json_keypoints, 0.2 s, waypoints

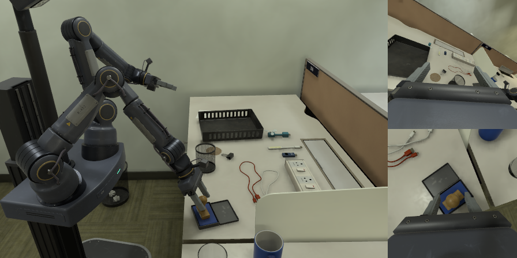R 558 -47 77, 48 -4 -87, -7 -100 0, 60. L 324 423 337, 96 1 -27, 13 -91 40, 110. Camera 716 -872 796, -20 87 -45, 98 21 -3
{"right": {"points": [500.1, -42.5, 181.6, 560.9, -7.2, 76.6, 555.3, -86.7, 76.8]}, "left": {"points": [208.4, 421.5, 369.5, 331.9, 363.9, 362.4, 315.6, 482.1, 310.7]}}

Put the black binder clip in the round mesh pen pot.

{"right": {"points": [485.9, -45.5, 218.9, 546.7, -10.3, 113.8, 541.0, -89.8, 114.1]}, "left": {"points": [241.0, 422.8, 351.7, 357.9, 378.0, 324.3, 346.4, 460.0, 289.1]}}
